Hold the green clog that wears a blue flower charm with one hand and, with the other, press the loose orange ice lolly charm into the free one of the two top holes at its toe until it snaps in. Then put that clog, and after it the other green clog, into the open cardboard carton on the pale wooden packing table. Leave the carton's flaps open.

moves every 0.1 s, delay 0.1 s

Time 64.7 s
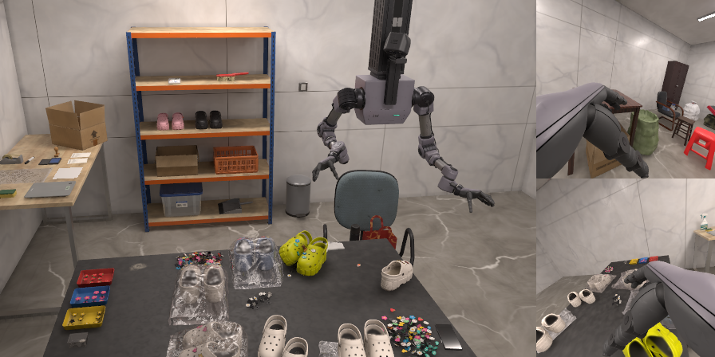C523 R580750850507561421402492485096t515488623i526605624m505606625r484606622l460602603e591721971 L783780827526557422407537496096t515512623i526395624m505394625r484394622l460398603e742742943

hold
Rm500498500
Rm500481499r501490501l500498501
Rm500456485r504458494l505476507
Rm500446462r505437467l511447495
Ri500499500m500460457r503451447l512441467
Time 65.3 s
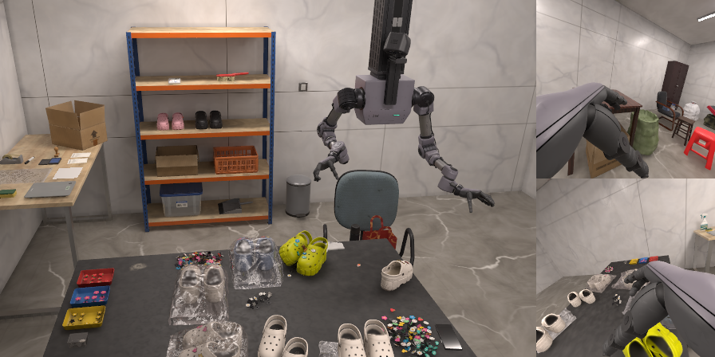C523 R580750850507561421402492485080t515488623i526605624m505560608r488561613l467573609e591721971 L783780827526557422407537496096t515512623i526395624m505394625r484394622l460398603e742742943

Rm500484470r501479455l507464454
Rm500496488l501491467
Ri500501500m500499494r500500493l499501486
Rm500500495l500501494
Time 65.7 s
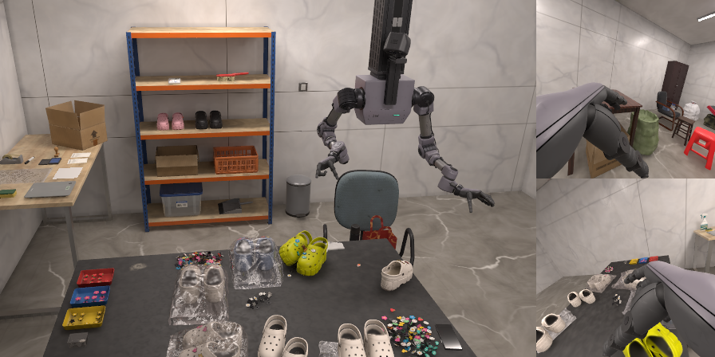C523 R580750850507561421402492485071t515488623i526605624m505544578r489540567l473538563e591721971 L783780827526557422407537496096t515512623i526395624m505394625r484394622l460398603e742742943

Rm500500497
Lr501511501l500502501
Lr504542494l505524507
Lr505563467l511553495
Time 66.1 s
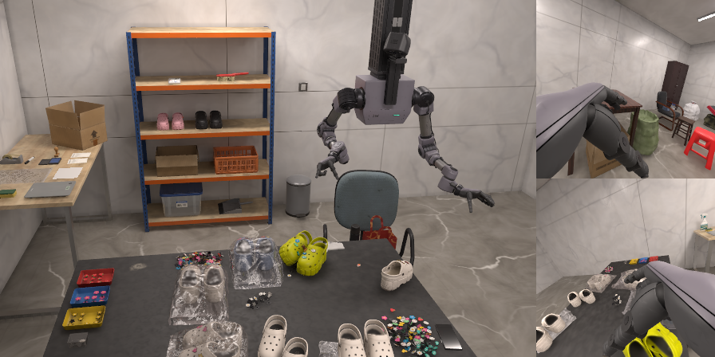C523 R580750850507561421402492485072t515488623i526605625m505544575r489540566l473538560e591721971 L783780827526557422407537496096t515512623i526395624m505394625r486412622l462405607e742742943

Lr503549448l512559467
Lr501520458l507536454
Lr500503480l501509467
Lr500501493l499499486
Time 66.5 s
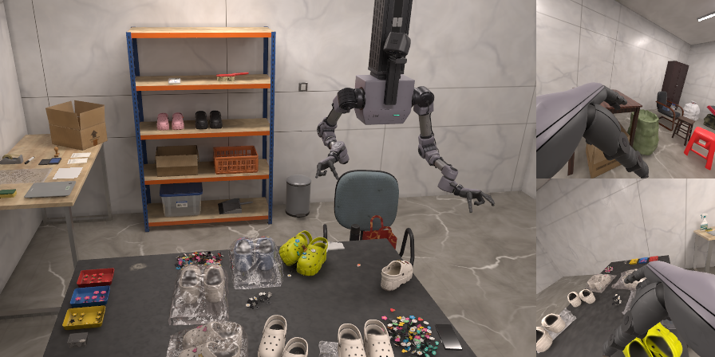C523 R580750850507561421402492485072t515488623i526605625m505544575r489540566l473538560e591721971 L783780827526557422407537496096t515512623i526395624m505394625r489460571l473463566e742742943

Lr500500495l500499494
hold
L500498498498501500500
L500496495496502501500
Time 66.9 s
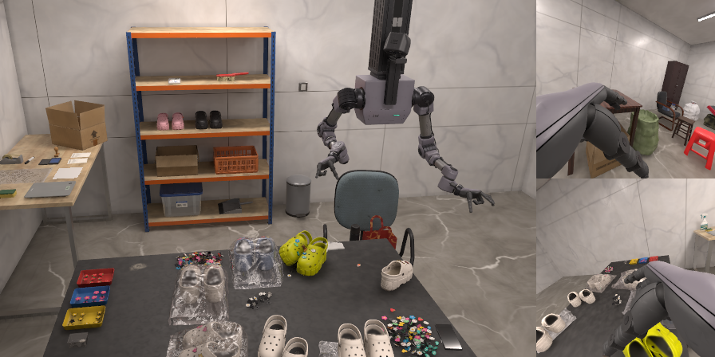C523 R580750850507561421402492485072t515488623i526605625m505544575r489540566l473538560e591721971 L783780827526557422407537497096t515512623i526395624m505394625r489460566l473462560e742742943

L500493491493502502500
L499491487491503503500
L497488484488505505500
L497485482486507506500
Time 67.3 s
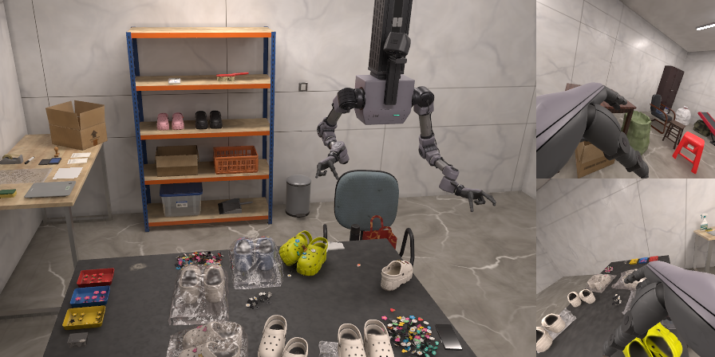C523 R579750850507561421402492485072t515488623i526605625m505544575r489540566l473538560e591721971 L782776821519548414406533497096t515512623i526395624m505394625r489460566l473462560e743742941

L496482480484509507500
L495481478482510509500
L493480478481512510500
L491478477481514512500
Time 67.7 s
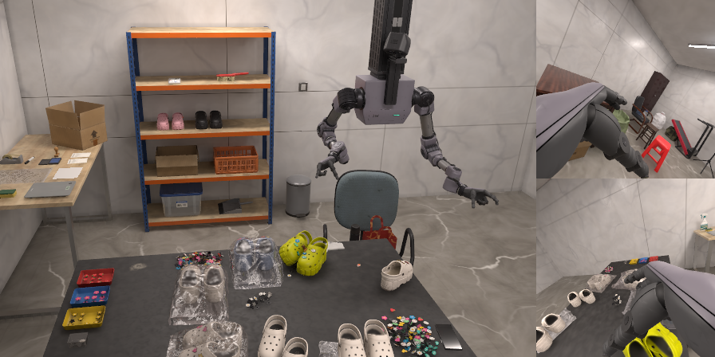C523 R580750850507561421402492485072t515488623i526605625m505544575r489540566l473538560e591721972 L779768812502526404402521504096t515512623i526395624m505394625r489460566l473462560e745741938

L490478477482516515500
L489478477483518517500
L487479479485519519500
L485481481487520521500
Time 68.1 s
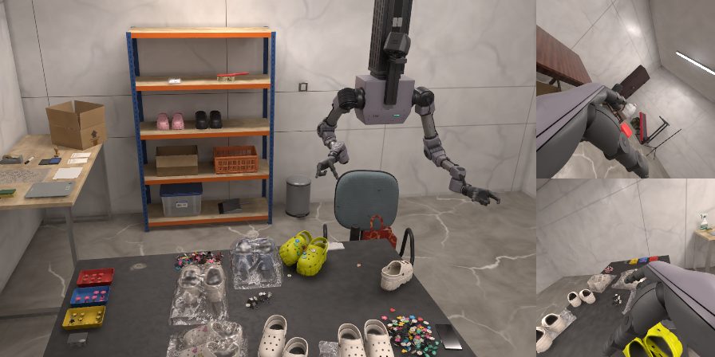C523 R580750850507561421402492485072t515488623i526605625m505544575r489540566l473538560e591721972 L773757803475500403403501525096t515512623i526395624m505394625r489460566l473462560e749740933

L486483482490522523500
L485485484493523525500e510496486
L486488486497523526500e510496487
L486492488501524527500
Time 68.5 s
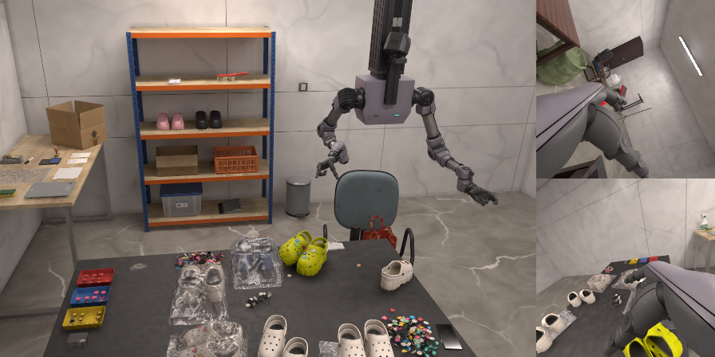C523 R580750850507561421402492485072t515488623i526605625m505544575r489540566l473538560e591721972 L766750796450476417421474555096t515512623i526395624m505394625r489460566l473462560e753739928

L489496490506523527500
L491498492511522527500
L492502494515520528500
L494505496519518527500
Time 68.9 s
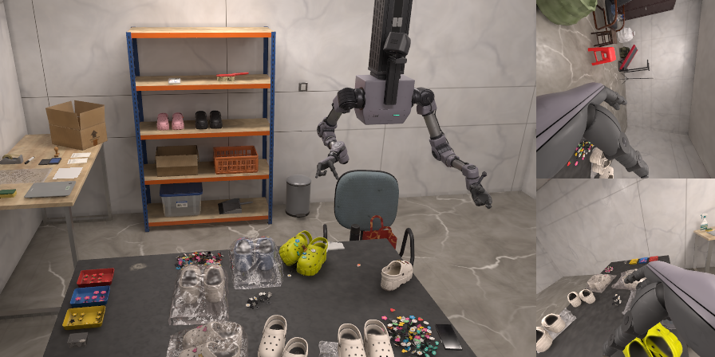C523 R580750850507561421402492485072t515488623i526605625m505544575r489540566l473538560e591721972 L761749793438464431458440569096t515512623i526395624m505394625r489460566l473462560e757736922

L496509498522516526500
L499511500526513525500
L502513503529510523500
L504514505530508520500
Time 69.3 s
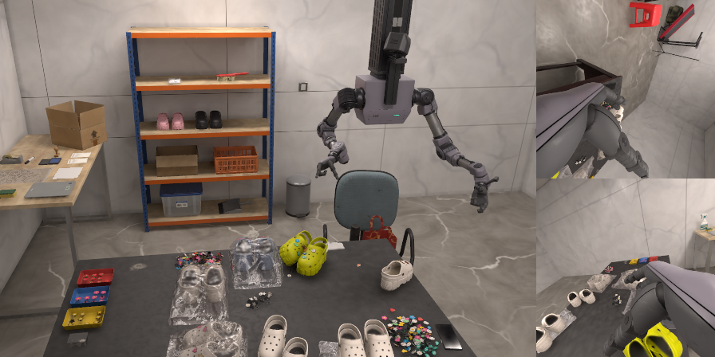C523 R580750850507561421402492485072t515488623i526605625m505544575r489540566l473538560e591721972 L760753794437466430496411546096t515512623i526395624m505394625r489460566l473462560e761733917

L507515507531505519500
L508515509532502516500
L509515512532500514500
L511514513531498512500
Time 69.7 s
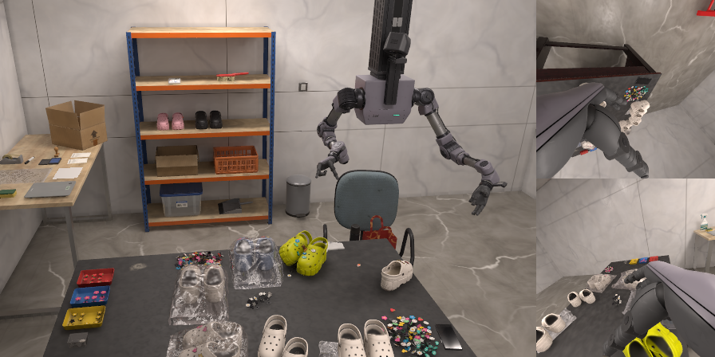C523 R579750850507561421402492485072t515488623i526605625m505544575r489540566l473538560e591721972 L764760797440486421521402502096t515512623i526395624m505394625r489460566l473462560e765730912

L513513514529496510500
L513512515528495508500
L513510515526494507500
L512508514524494505500
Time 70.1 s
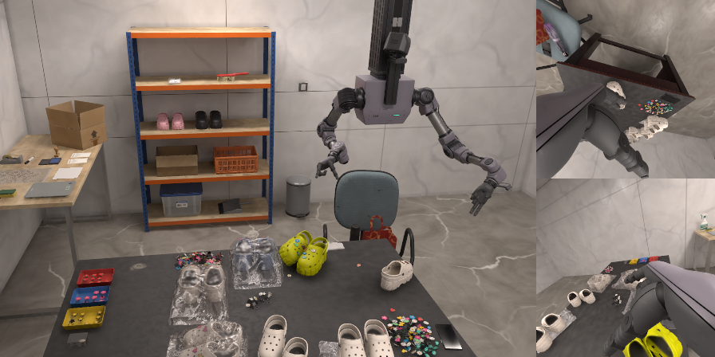C523 R580750850507561421402492485072t515488623i526605625m505544575r489540566l473538560e591721972 L769766803446512416533412466096t515512623i526395624m505394625r489460566l473462560e768727909

L511507514522494504500
L510504513518495503500
L509504511515495502500
L507503509512496501500
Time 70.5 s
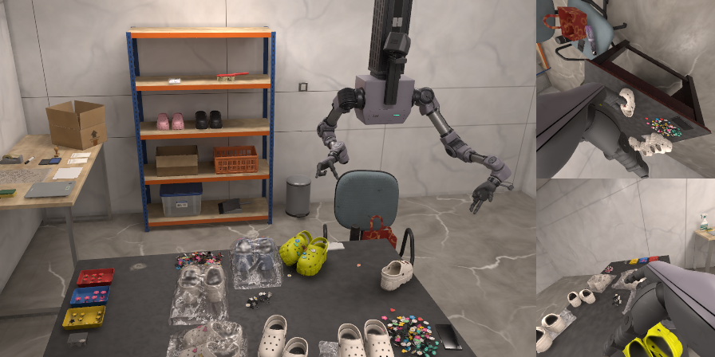C523 R580750850507561421402492485072t515488623i526605625m505544575r489540566l473538560e591721972 L774769809452532418541426447096t515512623i526395624m505394625r489460566l473462560e769726907

L505502506508497500500
L504501504505498500500
hold
hold
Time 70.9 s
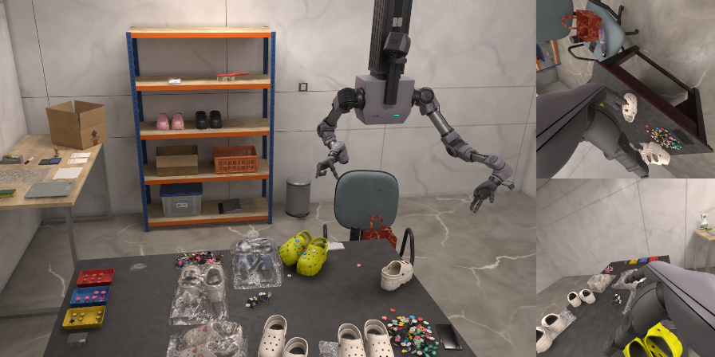C523 R580750850507561421402492485072t515488623i526605625m505544575r489540566l473538560e591721971 L776770811455539420543431442096t515512623i526395624m505394625r489460566l473462560e770725907

hold
R498505499501501500500t500503501i500497501 L499500500t500497501i500502501m500503500
R496511496502503500500t500506501i499494501 L499500500500501500500t500494501i499506501m500506500
R492521492505506500500t500509501i499491501 Lt500491501i499509501m500509500
R489531489507509499500t500510500i499490500 Lt500490500i499510500m500510500
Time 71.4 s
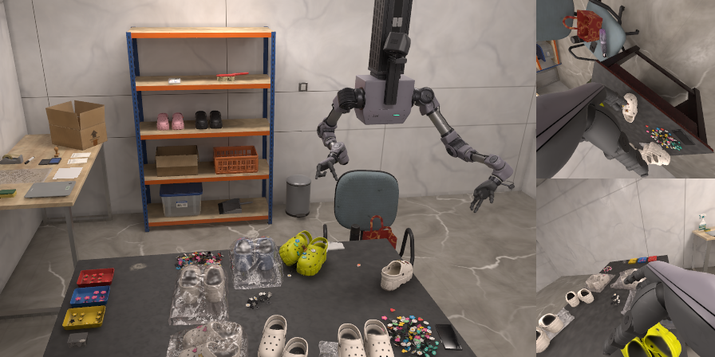C523 R578753849505562422401492487064t515492624i525600626m505544575r489540566l473538560e592724968 L775770811454539420542431442094t515508624i525400626m505398625r489460566l473462560e770725906

R487540486510512499500t500510499i499490499 Lt500490500i499509500m500511500
R486547483513514498500t500510495i499490494 Lt500490500i499509500m500511500
R488550480516516497500t500510490i499491490 Lt500490500i499510500m500511500
R491551479517516496500t500510487i499491487 Lt500489500i499511500m500510500
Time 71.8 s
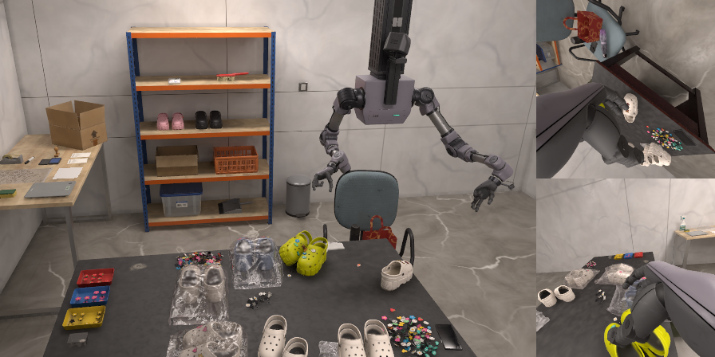C523 R572770843494573432400495503043t515506621i524585622m505544575r489540566l473538560e596735953 L775770811454539420542431442068t515495624i524412626m505412625r489460566l473462560e770725906

R498551477520517495500t500510489i499491490 Lt500489500i499511500m500510500
R504548475523516494500t500510494i499491494 Lt500496500i500501500m500502500l500500499
R513543470527516492500t500510498i499491498 Lt501487498i500505499m500507498r500500498l500500498
R520535469528515490500t500507499i499495499 Lt500501500i500503500m500502500r500501500l500501500
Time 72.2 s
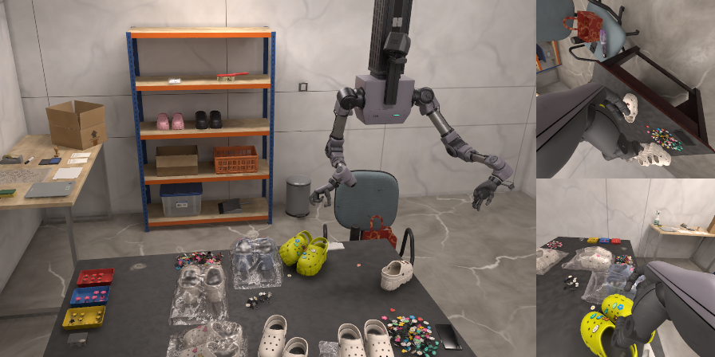C523 R572792834488590458403498525024t515519609i523573610m505544575r489540566l473538560e604744925 L776770810454539420542431442048t515484624i523421626m505421625r489460566l473462559e770725906

R526523471527513489500i499495500 Lt499499500m500503500r500500501l500500501
R525510478523509491500t500501500 Lt500494500i500504500m500503500r500499500l500500499
R519502486516506493500 Lt500500501i500500499m500500501r500499500l500499500
R513500491510503495500t500501500i500499500 Li500499500
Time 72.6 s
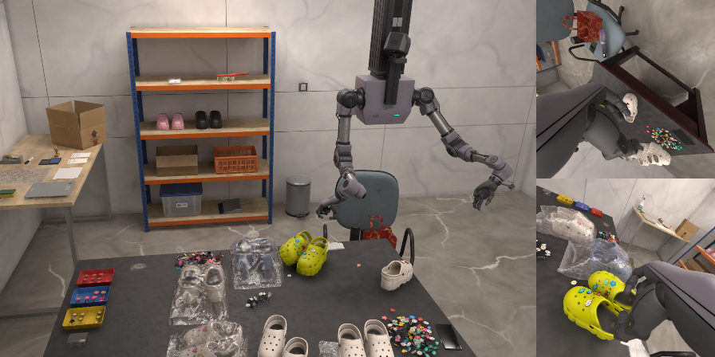C523 R582800825497600494409500541015t515525609i523567610m505544575r489540566l473538560e611743897 L775770810454539420542431442037t515478624i523427625m505426625r489460566l473462559e770725906

R506499496t500499499i500498499 Lt500504500m500499500l500500501
Rt500503498i499495498m500500498r500501498l500500498
R500500500t500502500i500500501m500500499r500501500l500500499
Rt500502500i500499500
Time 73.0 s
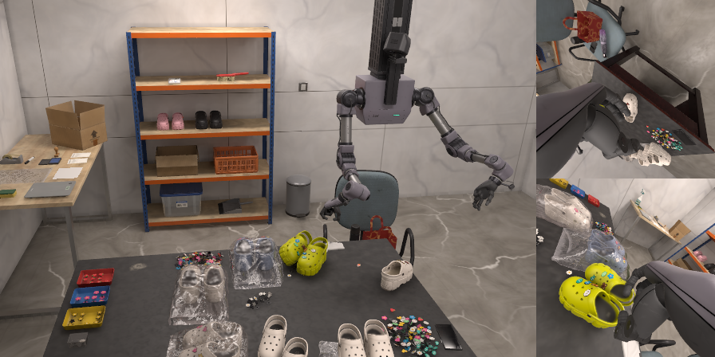C523 R584800824500600500409500542012t516526607i522563608m505544574r489540565l473538559e612743894 L775770811454539420542431442042t515481624i523425626m505425625r489459566l473462560e770725906

R500500500t500500501i500503501m500500501r500500501l500500501 B500501500
B502507498
B505518495
B510532491
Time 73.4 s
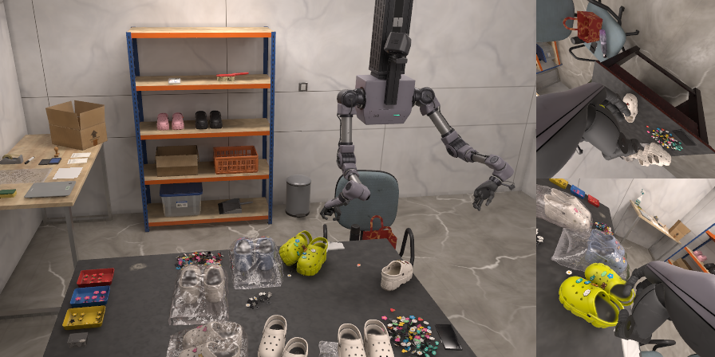C523 R586800824500600500410500543013t515527608i523566610m505544574r489541566l473538560e615743894 L777770810453539421542431441042t515482624i523425626m505425625r489459566l473462560e773725905

B513545487
B516555484
B518561482
B519562482
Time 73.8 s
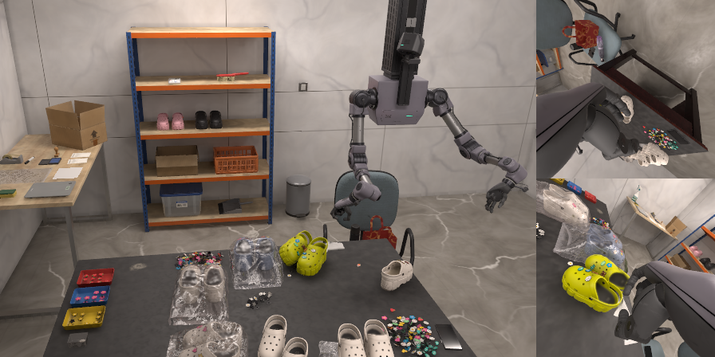C523 R604800824500600500412500547013t515527608i523566610m505544574r489541566l473538560e635743893 L794770802450539423539431440042t515482624i523425626m505425625r489459566l473462560e793725898

B518560483
B516557484
B514549486
B512539488
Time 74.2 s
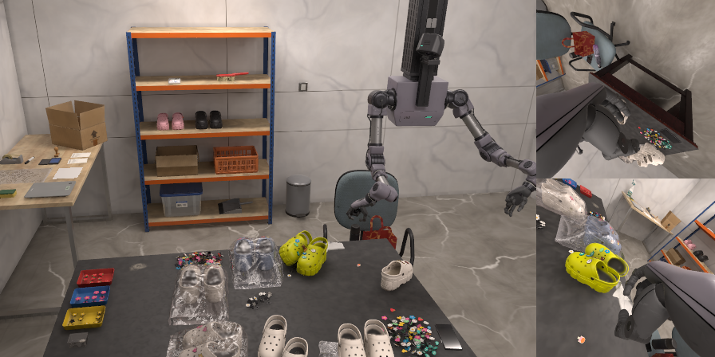C523 R624800823500600500414500551013t515527608i523566610m505544574r489540566l473538560e657743891 L813770792447539425536431438042t515482624i523425626m505425625r489459566l473462560e816725888

B508526492
B503512496
hold
hold
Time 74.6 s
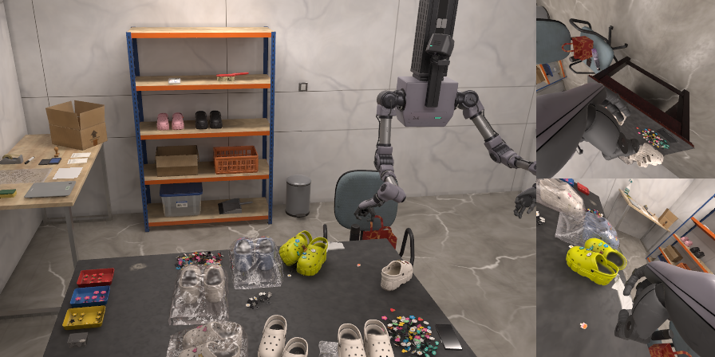C523 R629800823500600500415500552013t515527608i523566610m505544574r489541566l473538560e664743890 L818770789445539426535431437042t515482624i523425626m505425625r489459566l473462560e822725885

hold
hold
hold
hold
R500502500 L500502500
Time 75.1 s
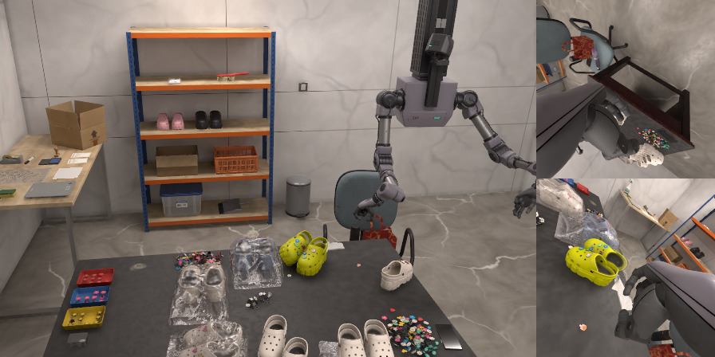C523 R628800823500600500415500552013t515527608i523566610m505544574r489541566l473538560e664743890 L817770789445539426536431437042t515482624i523425626m505425625r489459566l473462560e822725885

R500506500e500506500 L500506500e500506500
R500512500e500513500 L500512500e500513500
R500518500e500520500 L500518500e501519500
R500522500e500521500 L500522500e500521500
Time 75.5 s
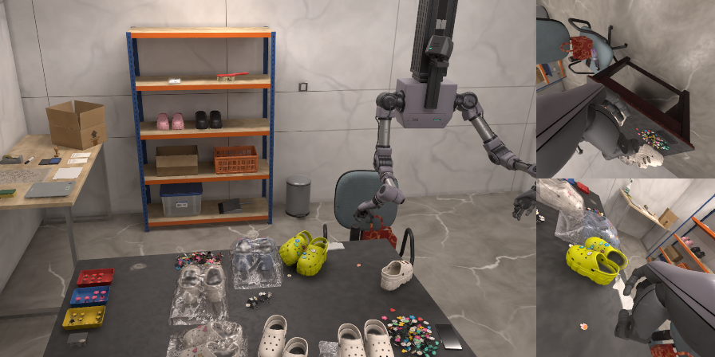C523 R629805823500600500415500552013t515527608i523566610m505544574r489540566l473538560e664747890 L817775789445539426535431437042t515482624i523425626m505425625r489459566l473462560e822730885

R500526500e500522500 L500526500e498523499
R500527500e500522499 L500527500e498523499
R500525500e500523500 L500525500e499523499
R500521500e500522500 L500521500e500522500
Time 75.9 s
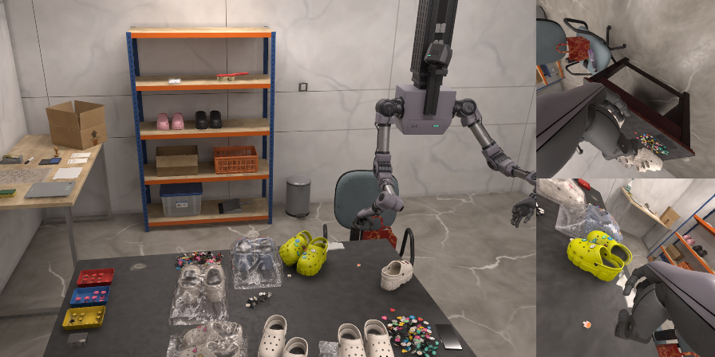C523 R629816823500600500415500552013t515527608i523566610m505544574r489540566l473538560e664756890 L817786789445539426536431437042t515482624i523425626m505425625r489459566l473462560e821739885

R500522500e500522500 L500522500e500522500
R500522501e500522500 L500523500e500522500
R500521500e500522500 L500521500e500522500
R500521500e500522500 L500521500e500522500
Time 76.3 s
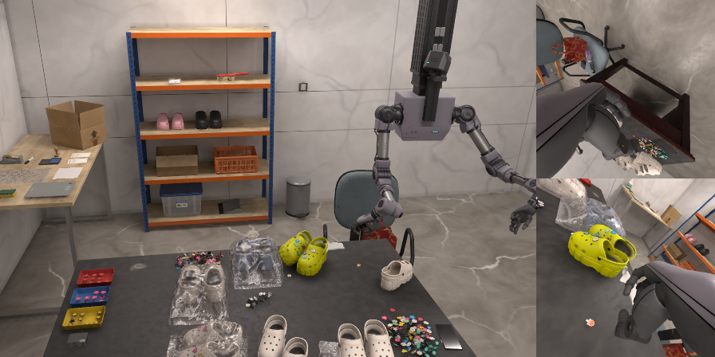C523 R629825823500600500415500552013t515527608i523566610m505544574r489540566l473538560e664765890 L817795789445539426536431437042t515482624i523425626m505425625r489459566l473462560e821748885

R500522500e500522500 L500522500e500522500
R500521500e500522500 L500522500e500522500
R500521500e500522500 L500521500e500522500
R500522500e500522500 L500521500e500522500
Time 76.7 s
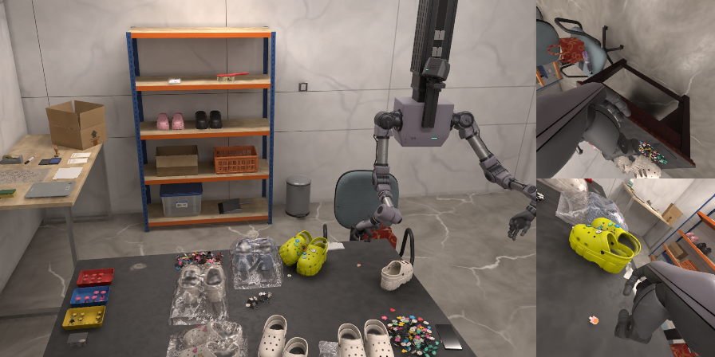C523 R629834823500600500415500552013t515527608i523566610m505544574r489540566l473538560e664774890 L817804789445539426535431437042t515482624i523425626m505425625r489459566l473462560e821757885

R500522500e500522500 L500521500e500522500
R500522500e500522500 L500522500e500522500
R500521500e500522500 L500522500e500522500
R500522500e500522500 L500522500e500522500
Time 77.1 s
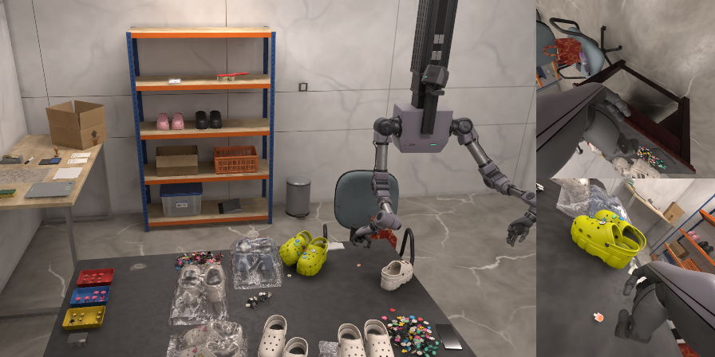C523 R629843823500600500415500552013t515527608i523566610m505544574r489540566l473538560e664783890 L817813789445539426535431437042t515482624i523425626m505425625r489459566l473462560e821766885

R500522500e500522500 L500522500e500522500
R500521500e500522500 L500521500e500522500
R500517500e500522501 L500517500e502521501
R500512500e500518501 L500511500e502517502
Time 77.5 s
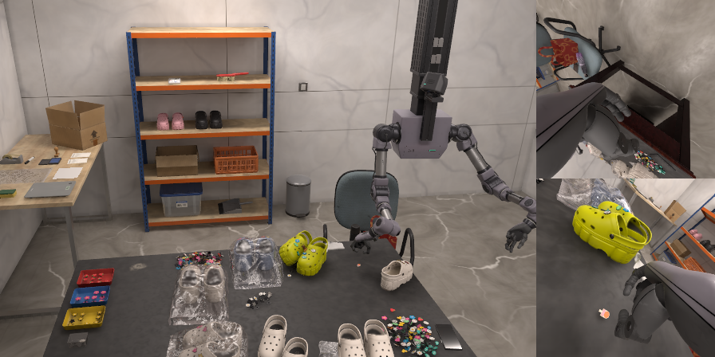C523 R629851823500600500415500552013t515527608i523566610m505544574r489540566l473538560e664793890 L817821789445539426535431437042t515482624i523425626m505425625r489459566l473462560e822775885

R500506500e500510501 L500506500e501510501
L500502500
hold
hold
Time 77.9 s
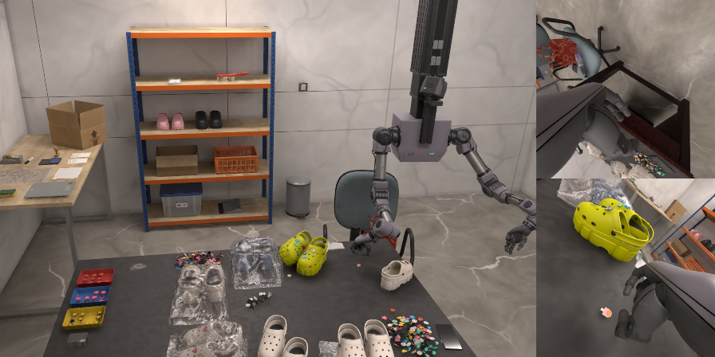C523 R629852823500600500415500552013t515527608i523566610m505544574r489540566l473538560e664795890 L817823789445539426536431437042t515482624i523425626m505425625r489459566l473462560e822778885

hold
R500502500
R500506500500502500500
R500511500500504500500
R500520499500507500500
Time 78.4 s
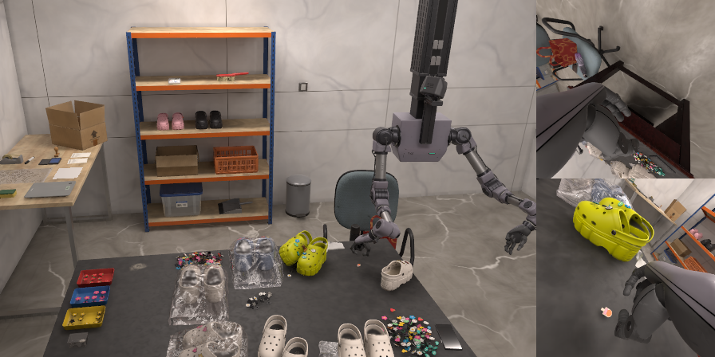C523 R629854823500600500416500554013t515527608i523566610m505544574r489540566l473538560e664795889 L817823789445539426536431437042t515482624i523425626m505425625r489459566l473462560e822778885

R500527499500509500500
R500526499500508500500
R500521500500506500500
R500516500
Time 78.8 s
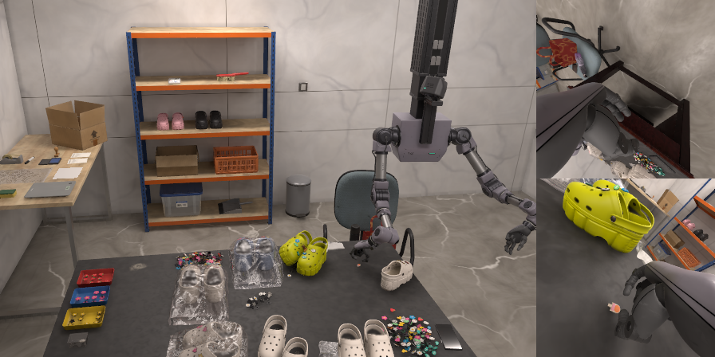C523 R629864823500600500422500562013t515527608i523566610m505544574r489540566l473538560e663793883 L817823789445539426536431437042t515482624i523425626m505425625r489459566l473462560e822778885

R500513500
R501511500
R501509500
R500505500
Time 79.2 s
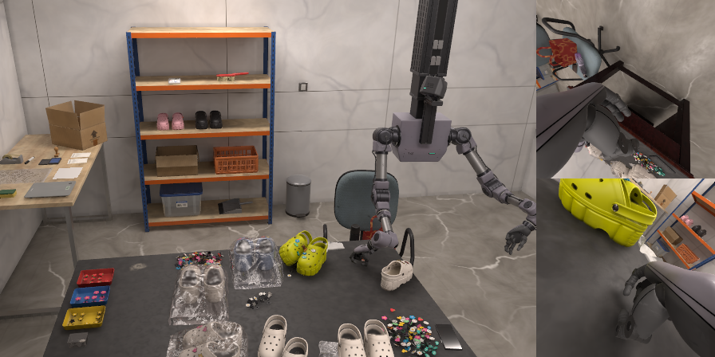C523 R629869823500600500423500564013t515527608i523566610m505544574r489540566l473538560e664792881 L817823789445539426536431437042t515482624i523425626m505425625r489459566l473462560e822778885

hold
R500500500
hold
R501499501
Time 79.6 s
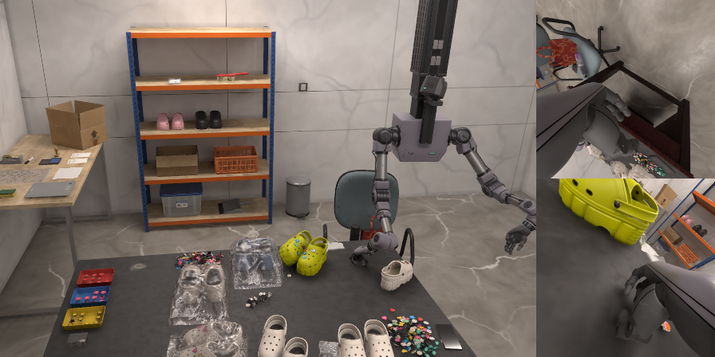C523 R629870823500600500423500564013t515527608i523566610m505544574r489540566l473538560e664792881 L817823789445539426536431437042t515482624i523425626m505425625r489459566l473462560e822778885

R502494503
R504488507
R510486517
R516487526500499500500
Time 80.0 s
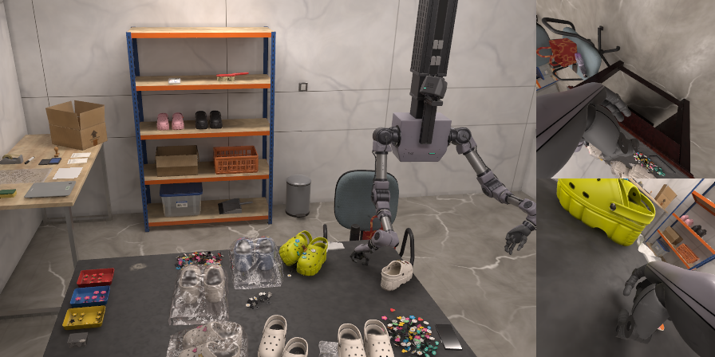C523 R631866826500600500423500564013t515527608i523566610m505544574r489540566l473538560e665794887 L817823789445539426536431437042t515482624i523425626m505425625r489459566l473462560e822778885

R522493534501498500500
R524498536501497500500
R522502533500498500500
R518504527500498500500
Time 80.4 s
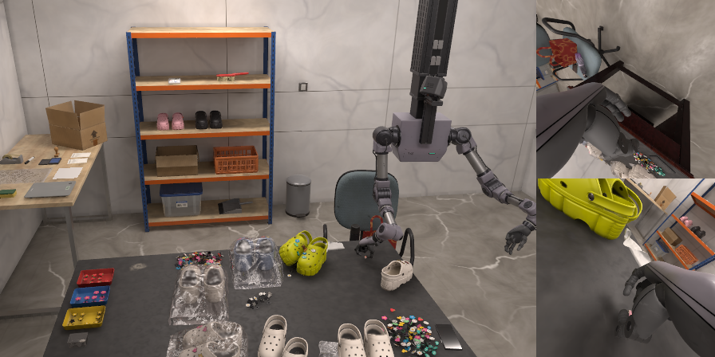C523 R639864838500600500421500561013t515527608i523566610m505544574r489540566l473538560e670797899 L817823789445539426535431437042t515482624i523425626m505425625r489459566l473462560e822778885

R511508517
R505512508
R501513502
R500511500
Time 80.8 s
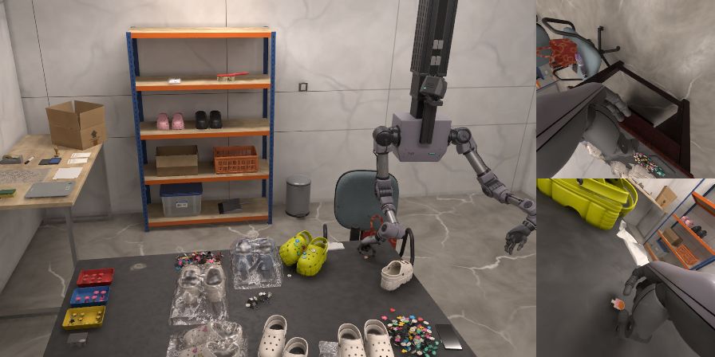C523 R643868844500600500420500560013t515527608i523566610m505544574r489540566l473538560e674797906 L817823789445539426536431437042t515482624i523425626m505425625r489459566l473462560e822778885

R500507500
hold
hold
hold
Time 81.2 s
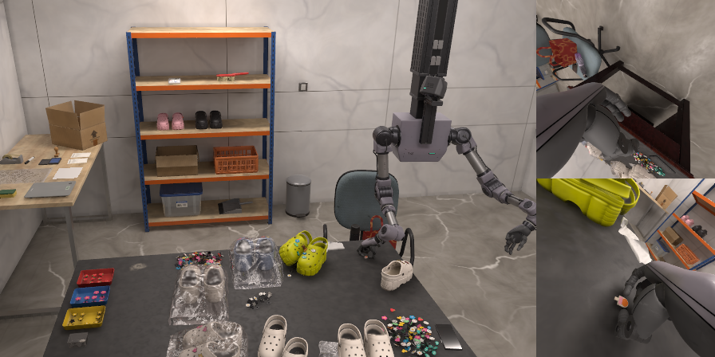C523 R643870844500600500420500560013t515527608i523566610m505544574r489540566l473538560e674797906 L817823789445539426536431437042t515482624i523425626m505425625r489459566l473462560e822778885

hold
R500499499
R499499498500501500500
R499499497
R499500498500502500500
R500500499
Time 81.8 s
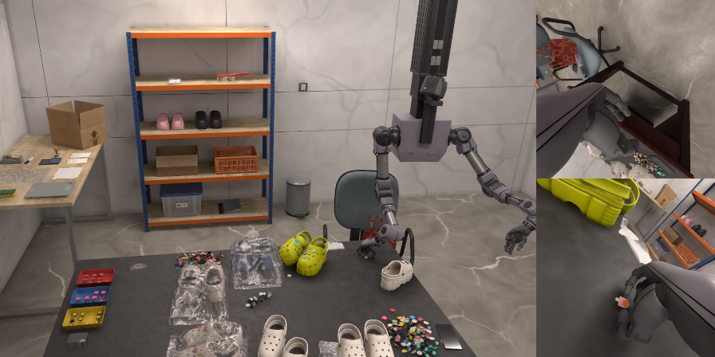C523 R643870844500600500421500561013t515527608i523566610m505544574r489540566l473538560e673797905 L817823789445539426536431437042t515482624i523425626m505425625r489459566l473462560e822778885

hold
hold
Rt500502500i500498500
Rt500506500i500495500
Rt500505500
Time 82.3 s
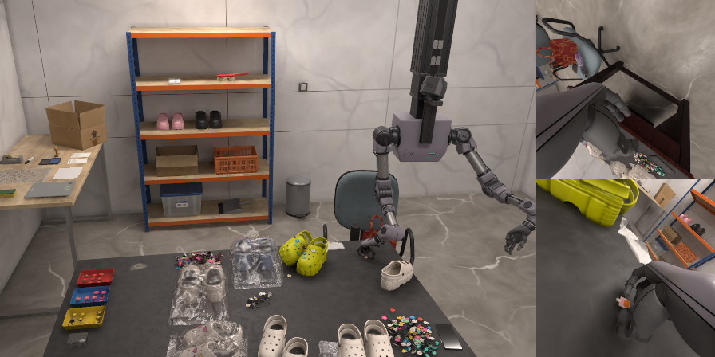C523 R643870843500600500421500562010t515529608i522564610m505544574r489540566l473538560e673797904 L817823789445539426536431437042t515482624i523425626m505425625r489459566l473462560e822778885

Ri500495500
Ri500495500
Rt500501500i500495500
Rt500498500i500499500
